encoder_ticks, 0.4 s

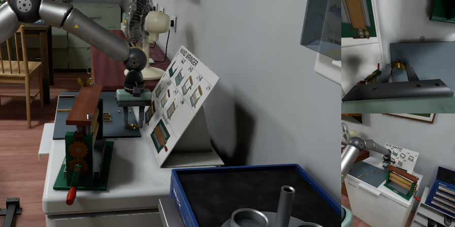R joints -9 47 -18 76 15 60 75, 664 -23 21, 0 0 -100, -100 -5 0, 40. Torso joints 458. Base. Camera 489 -1316 563, 21 91 -36, 98 -21 6
1947,2579,1839,2911,2224,2729,2904,40,458,0,0,2048

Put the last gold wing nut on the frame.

1963,2529,1839,2924,2235,2747,2897,34,459,0,0,2048
